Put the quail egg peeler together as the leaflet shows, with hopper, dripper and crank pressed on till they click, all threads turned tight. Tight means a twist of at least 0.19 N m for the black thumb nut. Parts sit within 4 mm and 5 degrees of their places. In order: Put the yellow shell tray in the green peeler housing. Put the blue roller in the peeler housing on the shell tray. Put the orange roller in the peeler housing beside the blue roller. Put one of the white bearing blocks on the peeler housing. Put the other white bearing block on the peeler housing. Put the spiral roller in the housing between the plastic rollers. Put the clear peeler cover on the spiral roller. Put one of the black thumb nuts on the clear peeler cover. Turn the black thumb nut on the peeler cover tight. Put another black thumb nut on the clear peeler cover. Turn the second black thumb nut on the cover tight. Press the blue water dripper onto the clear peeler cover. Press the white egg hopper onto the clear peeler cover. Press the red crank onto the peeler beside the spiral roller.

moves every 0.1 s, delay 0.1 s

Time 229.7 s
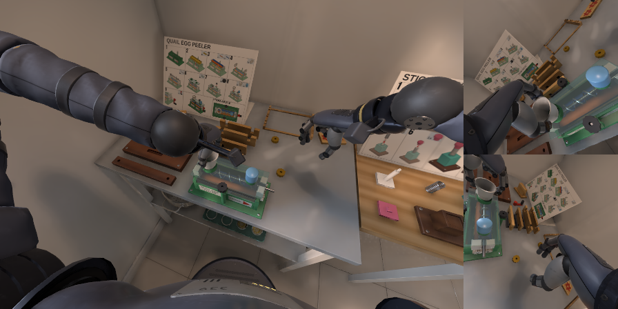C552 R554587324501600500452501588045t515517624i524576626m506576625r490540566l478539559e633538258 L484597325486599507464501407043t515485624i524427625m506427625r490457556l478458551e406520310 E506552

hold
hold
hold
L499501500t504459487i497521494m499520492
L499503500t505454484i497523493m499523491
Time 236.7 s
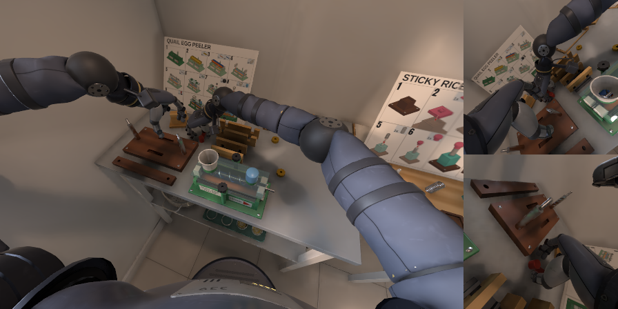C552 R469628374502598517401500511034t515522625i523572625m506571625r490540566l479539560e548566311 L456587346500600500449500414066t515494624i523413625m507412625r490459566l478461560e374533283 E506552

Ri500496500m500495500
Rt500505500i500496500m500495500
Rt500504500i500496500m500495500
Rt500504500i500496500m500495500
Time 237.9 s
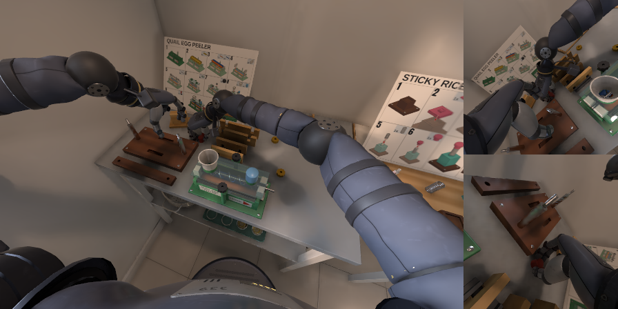C552 R469630374502598518401500511014t516533624i523562625m506562626r490540564l479539558e548568311 L456587346500600500449500414066t515494624i523413625m507412625r490459566l478461560e374533283 E506552

R500487500r500500497l501500497
R501474500i499493498r500500497l500500498
R505467498499501501500t500515495r500500497l500500498
R511467496498503503500e522480505
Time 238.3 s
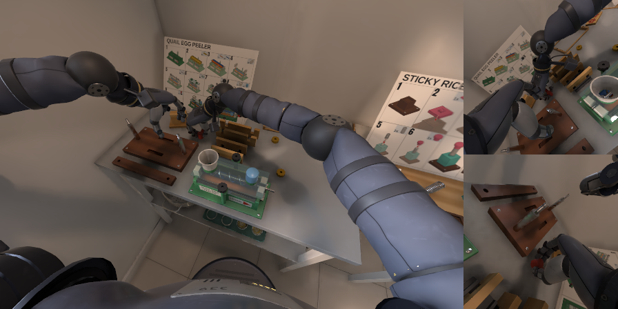C552 R469623373501598518400500510014t516533624i523562625m506561626r490540561l479539555e549565312 L456587346500600500449500414066t515494624i523413625m507412625r490459566l478461560e374533283 E506552

R520469493496506506500r500501497l500501498
R529471489494508509500t501516495m500490496l500501498
R536475486493510512500
R541480483492512514500t501519494i499492498m500489496r499501498l500501499
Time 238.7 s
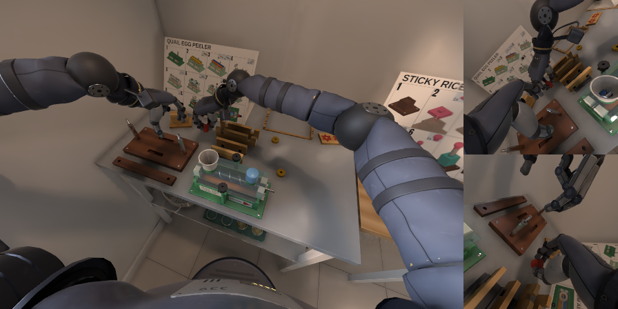C552 R476611370495599513402493518014t515532624i524562625m506561626r490541558l479540552e564558313 L456588346500600500449500414066t515494624i523413625m507412625r490459566l478461560e374533283 E506552

R542487481490515516500t501521493i499491497m500488495l500501499e562503483
R541493480488516517500t501522492e558507478
R541497480488516518500r500502499e556512472
R541499479488516518500i498491497
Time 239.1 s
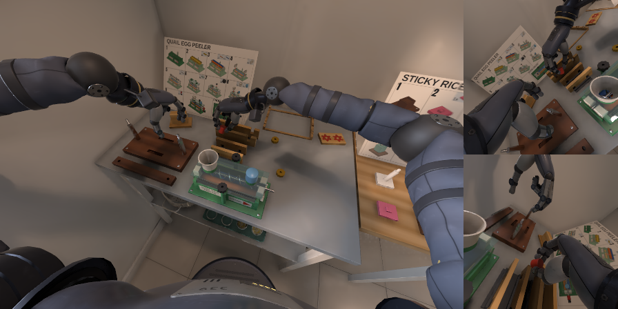C552 R495605361471596502414473543014t516533624i524561625m506561626r490542556l478542551e591559305 L456587346500600500449500414066t515494624i523413625m507412625r490459566l478461560e374533283 E506552

R542499478488516518500
R542499478489517518500
R540501478489517518500
R538503476488516518500e537510455
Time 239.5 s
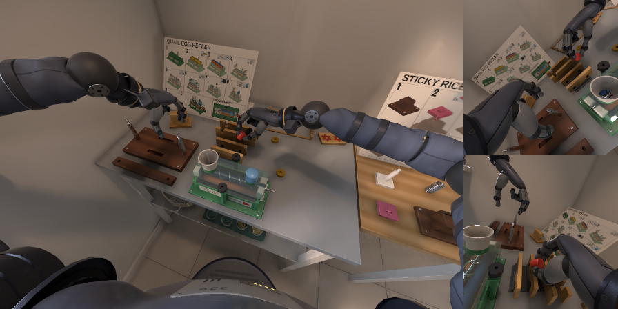C552 R512604351446584498437461568014t516533624i524561625m506561626r490543556l478542551e613565289 L456588346500600500449500414066t515494624i523413625m507412625r490459566l478461560e374533283 E506552

R535505476488516518500
R532507476489516518500
R529509475489516518500
R527510474489516518500
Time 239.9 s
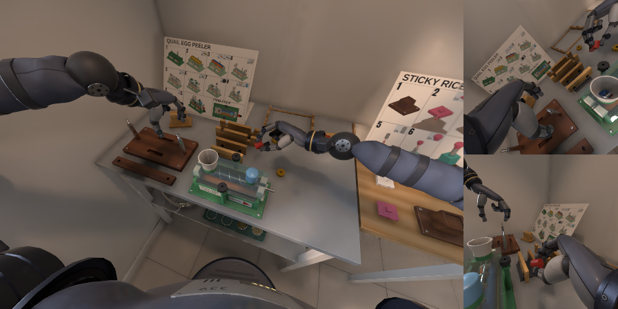C552 R526605341425566501467461586014t516533624i524561625m506561626r490543556l478542551e627570269 L456587346500600500449500414066t515494624i523413625m507412625r490459566l478461560e374533283 E506552

R523509477490514516500t501521492m499487494
R519509480492512513500
R517508482493511512500
R516508482493510512500
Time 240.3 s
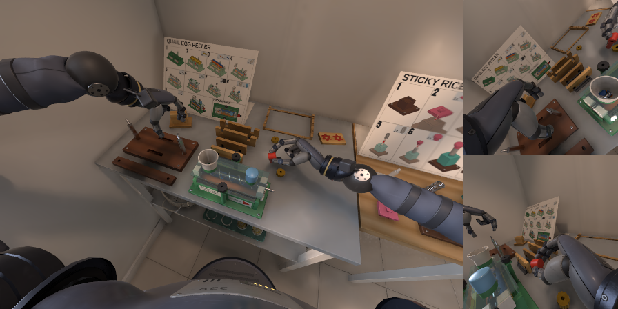C552 R535608332413548510494469595013t516533624i524561625m506561626r490543556l478542551e632578249 L456587346500600500449500414066t515494624i523413625m507412625r490459566l478461560e374533283 E506552

R516509481492510512500
R515509480492511512500
R512509478492512513500
R509509475492512514500
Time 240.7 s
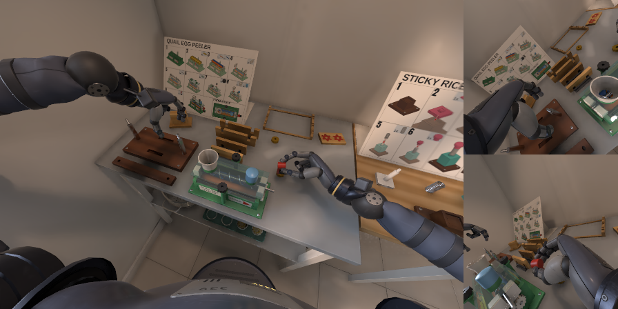C552 R541611325408536519512480597013t516533624i524561625m506561626r490543556l478542551e630587231 L456587346500600500449500414066t515494624i523413625m507412625r490459566l478461560e374533283 E506552

R503510469493511512500
R495511464494509510500
R489509465495507508500
R487507469496506506500
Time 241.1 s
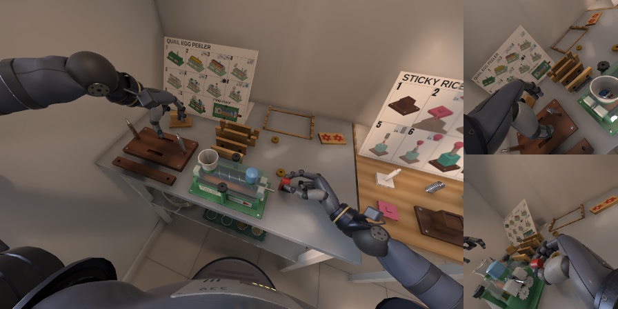C552 R542615311407521532531495595013t516533624i524561625m506561626r490543556l478542551e623594210 L456587346500600500449500414066t515494624i523413625m507412625r490459566l478461560e374533283 E506552

R490505479498504504500t500517495i499493498m500489495
R495503490t499514496i499494498m500490495
R499501498499500501500
R500500500t500515495
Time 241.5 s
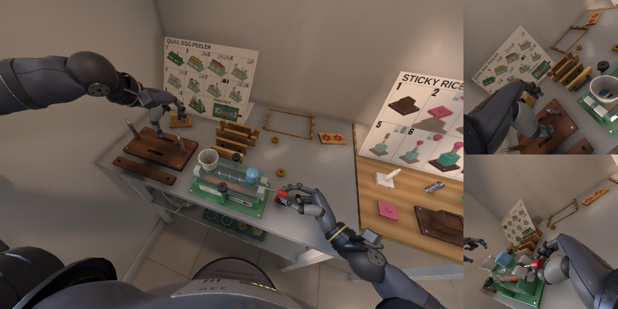C552 R539616304408518536536499593014t515532625i524561625m506561625r490543556l478542551e616597197 L456587346500600500449500414066t515494624i523413625m507412625r490459566l478461560e374533283 E506552

Rt500516495
hold
Rt501518494
R496499502500497499500
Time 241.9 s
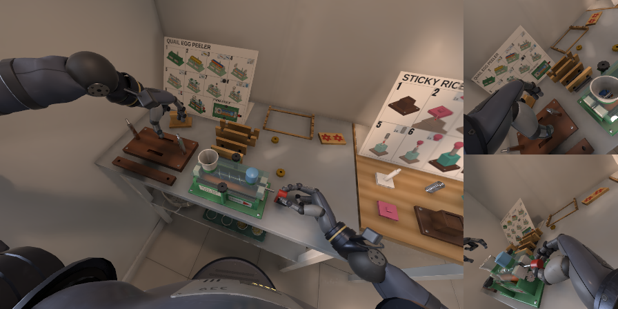C552 R539616304408517536536500593014t515532625i524561625m506561625r490543556l478542551e616597198 L456587346500600500449500414066t515494624i523413625m507412625r490459566l478461560e374533283 E506552

R492499504500493498500m500490495
R490499505500494499500i499494498
R490500504e506501515
R491500502e503502511
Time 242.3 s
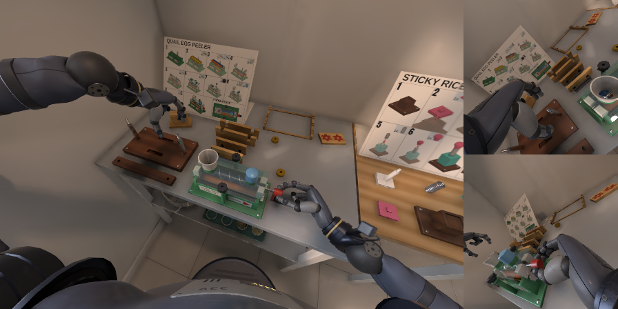C552 R535616305406519529530499596014t515532625i524561625m506561625r490543556l478542551e620595204 L455587346500600500449500414066t515494624i523413625m507412625r490459566l478461560e374533283 E506552

R493500501e502501509
R496500501e501500506
R499500501e501500502 L500500500
Re500500501
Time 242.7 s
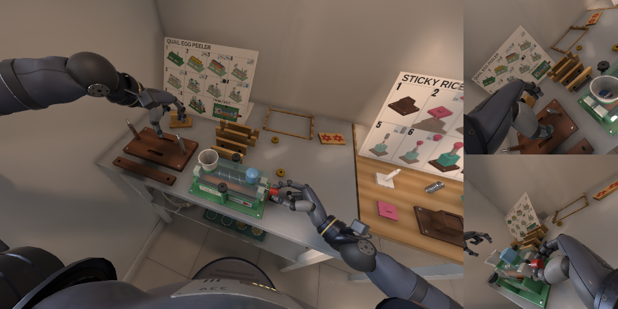C552 R533616306406519529530499596014t515532625i524561625m506561625r490543556l478542551e621596208 L456587346500600500449500414066t515494624i523413625m507412625r490459566l478461560e374533283 E506552

Re500500500
Re500500500
Re500500500
Re500500500
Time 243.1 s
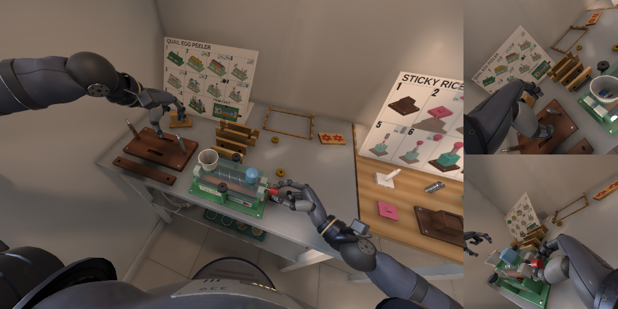C552 R533616306406519529530499596014t515532625i524561625m506561625r490543556l478542551e621596208 L455587346500600500449500414066t515494624i523413625m507412625r490459566l478461560e374533283 E506552

Re500500500
Re500500500
hold
Rt502522492i498492497m499488494
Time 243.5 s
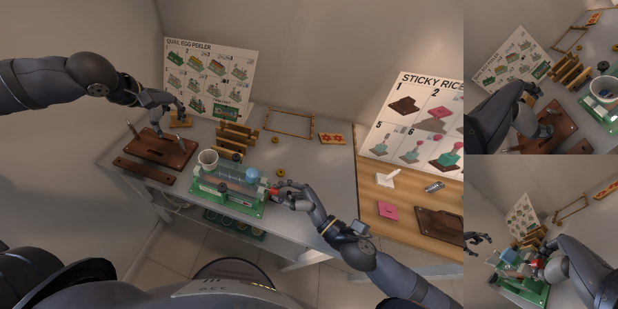C552 R533616306406519529530499596014t515532625i524561625m506561625r490543556l478542551e621596208 L455587346500600500449500414066t515494624i523413625m507412625r490459566l478461560e374533283 E506552

R497500501t502527489i498490496m499485493
R495500502i498489496
R495500502t502527489
R493500502t503530487i498488496m499484492
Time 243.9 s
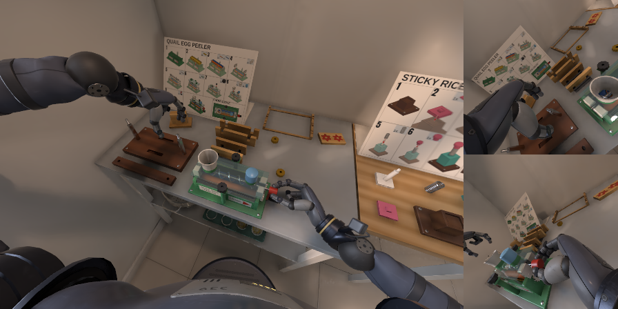C552 R532616306406519529530499595013t515532624i523561624m506560625r490543556l478542551e621596210 L455587346500600500449500414066t515494624i523413625m507412625r490459566l478461560e374533283 E506552

R491500502t503534485i498487495m499483491
R489500503
R488500504t504533485
R486500504i498487495m501485494
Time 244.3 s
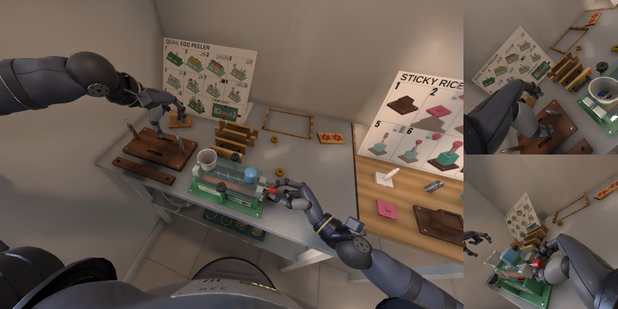C552 R530616307406519530530499595012t512533624i523560624m505559623r490543556l478542551e621597212 L455587346500600500449500414066t515494624i523413625m507412625r490459566l478461560e373533284 E506552

R486499503 L496501501
R486499502
R484499503
R483499504
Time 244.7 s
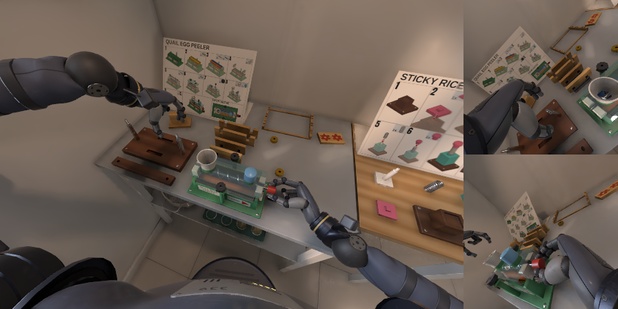C552 R528616308407519530531499595010t511532624i523559623m507556621r490543556l478542551e621597215 L455587346499600500449500414066t515494624i523413625m507412625r490459566l478461560e372533284 E506552

R483499504
R486499503500499500500 L498501501
R498500500500500500500 L498501501
hold
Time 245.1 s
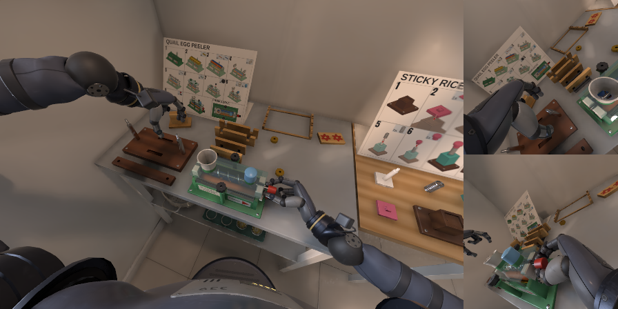C552 R527616309406519530530499595009t509534623i522558623m507557623r490543556l478542551e621598218 L455587346499600500449500414066t515494624i523413625m507412625r490459566l478461560e372533284 E506552

hold
hold
hold
hold
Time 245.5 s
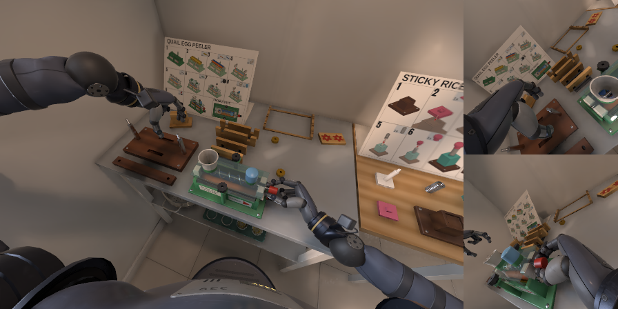C552 R528617308407519530530500595009t509534623i522559623m507557623r490543556l478542551e622598217 L455587346500600500449500414066t515494624i523413625m507412625r490459566l478461560e373533283 E506552

R501499500
R503499499t507525491i499491497m498490496 L499500500
R504499499t502509498i500496499m499496499
Rt499499500i500500499m500501500
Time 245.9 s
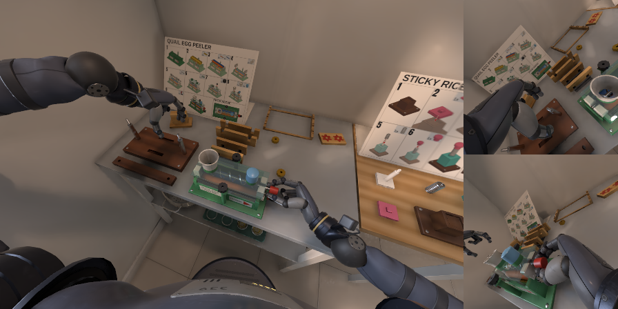C552 R529616308407519530530500595009t510534623i522560624m507557624r490543556l478542551e623598215 L456587346500600500449500414066t515494624i523413625m507412625r490459566l478461560e374533283 E506552

R502500500t500498500i500501500m501502500
Rt500497499i499503499m501503499
Rt501497500i499504500m501504500
Rt504491500i500510501m500509501r500498504l500499504 L499500500
